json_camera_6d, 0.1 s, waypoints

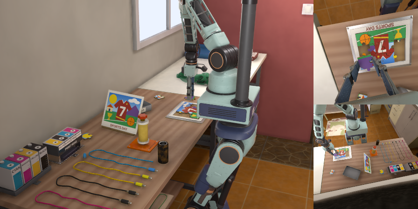R 191 -55 2060, 1 93 38, -32 36 -88, 47. Base. Camera 795, -1 -93 -37
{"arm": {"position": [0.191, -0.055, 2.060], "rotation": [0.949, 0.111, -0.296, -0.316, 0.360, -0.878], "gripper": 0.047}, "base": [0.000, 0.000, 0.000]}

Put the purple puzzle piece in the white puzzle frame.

{"arm": {"position": [0.220, -0.026, 2.056], "rotation": [0.911, 0.142, -0.388, -0.413, 0.351, -0.841], "gripper": 0.043}, "base": [0.000, 0.000, 0.000]}
